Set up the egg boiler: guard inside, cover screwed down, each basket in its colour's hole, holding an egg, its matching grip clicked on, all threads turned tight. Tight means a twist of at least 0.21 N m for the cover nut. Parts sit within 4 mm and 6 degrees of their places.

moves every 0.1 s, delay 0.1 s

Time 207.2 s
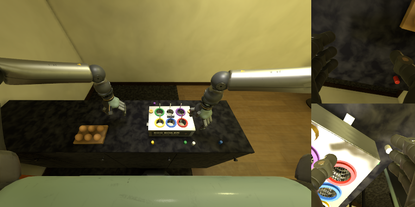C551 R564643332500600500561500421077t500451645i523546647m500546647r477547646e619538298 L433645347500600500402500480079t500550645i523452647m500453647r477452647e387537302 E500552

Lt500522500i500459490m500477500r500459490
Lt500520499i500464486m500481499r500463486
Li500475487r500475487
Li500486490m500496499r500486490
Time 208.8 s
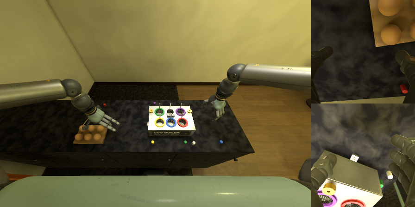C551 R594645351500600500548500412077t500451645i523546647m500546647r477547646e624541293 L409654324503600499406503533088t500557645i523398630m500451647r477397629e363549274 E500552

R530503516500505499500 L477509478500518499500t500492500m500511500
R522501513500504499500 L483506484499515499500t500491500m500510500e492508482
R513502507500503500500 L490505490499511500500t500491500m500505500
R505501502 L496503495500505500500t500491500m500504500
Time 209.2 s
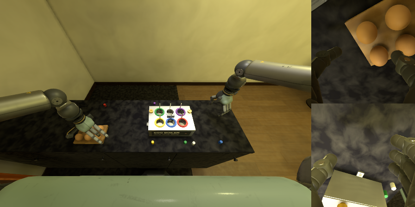C551 R605645358500600500542500409077t500451645i523546647m500546647r477547646e623542294 L400656316504600497417505556067t500549645i523398630m500464647r477397629e359551265 E500552

R501500500 Lt500491500
R500500499501500499500 L500500499t500491500
Lt500499500m500504499
Lt500496499i500501501m500509498r500503502
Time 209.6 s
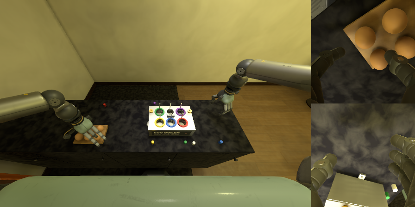C551 R606645359500600500542500409077t500451645i523546647m500546647r477547646e623542294 L399657315504600497418505558056t500539645i523398630m500466647r477397629e359551264 E500552

Lt500498500i500499499m500499500r500501500
Lt500496500r500499499
Lm500495501
Li500498498
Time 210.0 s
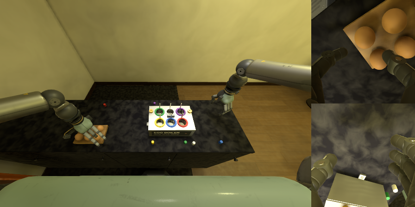C551 R606645359500600500542500409077t500451645i523546647m500546647r477547646e624542294 L399657315504600497418505558052t500537645i523399631m500467647r477398629e359551264 E500552

hold
hold
L500509499
L499518499
L499523499
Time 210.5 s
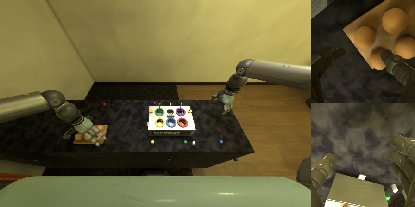C551 R606645359500600500542500409077t500451645i523546647m500546647r477547646e623542294 L399659315504600497418505558052t500536645i523399631m500466647r477397629e359552266 E500552

L500525499t500498500i500498498m500502500
L500522499t500495500m500505500
L500516499t500495500m500505500
L500508499t500495500m500505500
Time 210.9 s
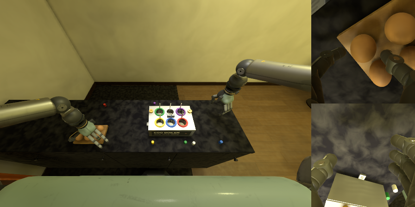C551 R606645359500600500542500409077t500451645i523546647m500546647r477547646e624542294 L399669315504600497418505558047t500533645i523400631m500469647r477397629e361555269 E500552

Lt500495500m500505500
Lt500494500m500505500
Lt500494500m500505500
Lt500499500m500501500
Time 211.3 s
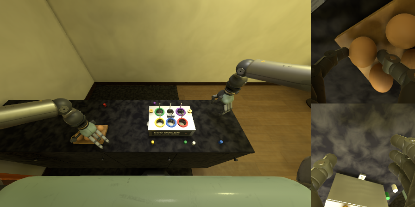C551 R606645359500600500542500409077t500451645i523546647m500546647r477547646e624542294 L399670315504600497418505558037t500528645i523400631m500473647r477397629e361556269 E500552

Lt500497499i500498499m500506498r500502501
Lt500494498i500501501m500512497r500506505
Lt500491497i500505504m500515495r500506505
Li500506505m500514496r500506505
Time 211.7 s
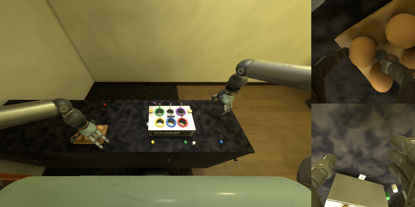C551 R606645359500600500542500409077t500451645i523546647m500546647r477547646e624542294 L399670315504600497418505558035t500527645i523400631m500474647r477401631e361555269 E500552

Lt500491497i500506505m500514496r500506505
Li500506505r500507505
Li500506505r500507504
L501499499t500491498r500507504
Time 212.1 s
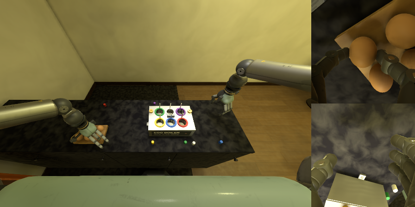C551 R606645359500600500542500409077t500451645i523546647m500546647r477547646e624542294 L399670315504600497418505558034t500527645i523406636m500475646r477407637e361555269 E500552

L501491499r500507504
L504481500r500507504
L514473501r500507504
L527470502i500499499r500507503
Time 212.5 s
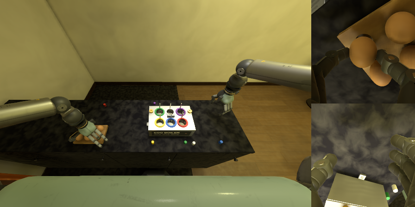C551 R606645359500600500542500409077t500451645i523546647m500546647r477547646e624542294 L401664316504600497418505558034t500527645i523412641m500475646r477417642e360553267 E500552

L538475503
L545482504
L550487505500501500500
L550490505
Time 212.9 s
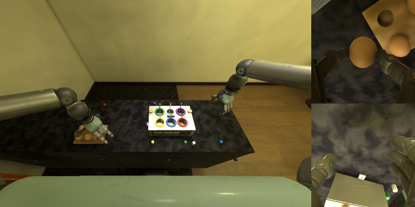C551 R606645359500600500542500409077t500451645i523546647m500546647r477547646e623542294 L418654318504600497419505558034t500527645i523415643m500475646r477422645e366551279 E500552

L550490504e529493540
L549490504e532492539
L550490504500501500500e534493538
L549490504e536495535
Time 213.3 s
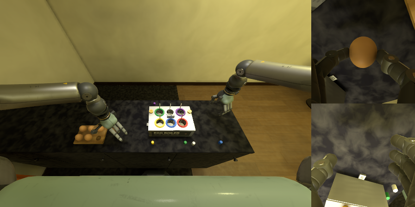C551 R606645358500600500542500409077t500451645i523546647m500546647r477547646e623543294 L440650320504600497419505558034t500527645i523415643m500475646r477423645e379549296 E500552

R500500499 L550490504e538494533
L550490505e542494531
L550490505e544492528
L549491504500501500500e547484525
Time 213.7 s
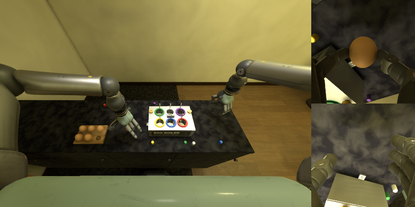C551 R606645358500600500542500409077t500451645i523546647m500546647r477547646e623543293 L463645323504600497419505559034t500527645i523415643m500475646r477423645e397547310 E500552

L550490504e549483522
L549489505e547489518
L548490505e545494514
L548491505e548488510
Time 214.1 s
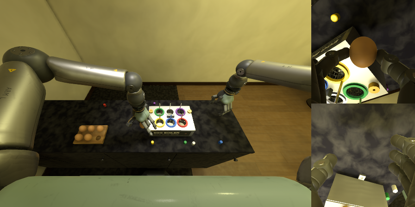C551 R606646358500600500542500409077t500451645i523546647m500546647r477547646e623543294 L485641326504600497420505559034t500527645i523415643m500475646r477423645e418542319 E500552

L549491504e551482506
L550489505501501499500
L549489505
L548490504
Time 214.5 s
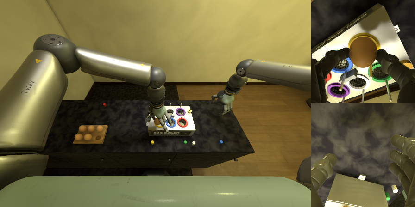C551 R606645358500600500542500409077t500451645i523546647m500546647r477547646e623542293 L508635329504600497420505560034t500527645i523415643m500475646r477423645e439536321 E500552

L548491504500501500500
L549491505
L547492505e549496490
L541495503e545497488
